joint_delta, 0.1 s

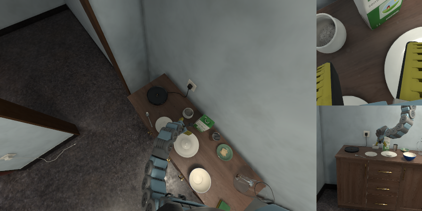R joints 47 -5 -13 28 -51 -23 -130, 295 -321 101, -12 -57 -81, -98 20 1, 92. Torso joints 517. Base. Camera 265 -33 1040, 29 -22 -93, -60 -80 0

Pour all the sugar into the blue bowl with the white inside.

R486523501466391513638500 B500500500
